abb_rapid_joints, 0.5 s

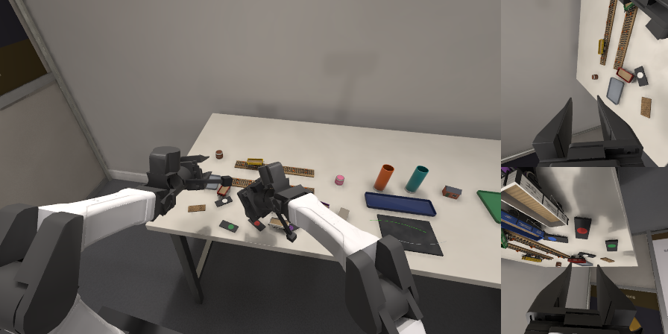R joints 42 60 48 24 79 -12, 528 154 76, 41 63 -66, -85 52 -3, 44. L joints -4 -1 129 -14 93 102, 536 296 230, 91 11 -40, -37 -23 -90, 44. Camera 35 23 714, 72 20 -66, 27 -96 0
T_ROB_R: MoveAbsJ [42.0,60.3,47.9,24.1,78.8,-12.2], vmax, fine, tool0;
T_ROB_R: g_MoveTo 44.0;
T_ROB_L: MoveAbsJ [-3.6,-0.9,128.6,-13.9,93.0,101.7], vmax, fine, tool0;
T_ROB_L: g_MoveTo 44.2;

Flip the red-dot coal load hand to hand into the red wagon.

T_ROB_R: MoveAbsJ [42.4,61.8,46.6,23.5,79.7,-11.7], vmax, fine, tool0;
T_ROB_L: MoveAbsJ [-3.6,-1.0,128.6,-13.9,93.1,101.7], vmax, fine, tool0;
T_ROB_L: g_MoveTo 43.7;
